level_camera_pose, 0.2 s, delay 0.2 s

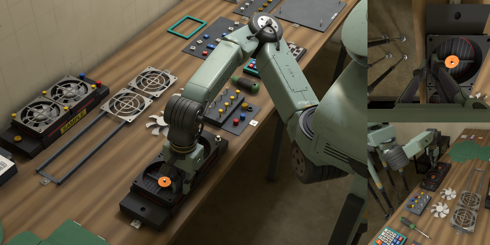R 2 963 796, 0 100 0, -84 0 54, 8. Base. Camera 1025, 0 68 73, 100 -1 0
R501741449500600500416500554008 B500500500

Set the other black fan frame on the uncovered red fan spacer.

R501741449500600500416499554023
